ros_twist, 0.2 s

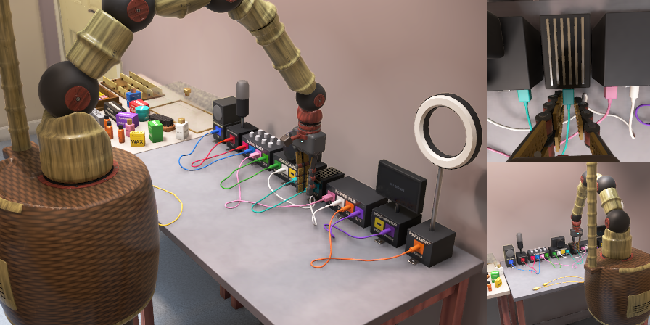R 682 -87 853, 0 0 -100, -5 -100 0, 17. Base. Camera -467 -1245 1697, 56 71 -43, 78 -62 0

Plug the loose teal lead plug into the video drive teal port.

twist: {linear: {x: 0.022, y: 0.002, z: 0.005}, angular: {x: 0.00, y: 0.00, z: 0.00}}
gripper: {position: 0.000}
cmd_vel: {linear: {x: 0.000, y: 0.000}, angular: {z: 0.00}}
